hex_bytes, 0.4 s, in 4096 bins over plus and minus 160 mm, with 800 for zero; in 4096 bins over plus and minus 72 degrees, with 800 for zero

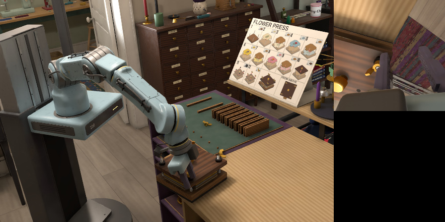R 6 684 989, 25 96 -10, -35 0 -94, 42. Base. Camera 788, -4 42 90, 100 10 0

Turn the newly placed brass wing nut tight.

6647A27928008008006C2800800800
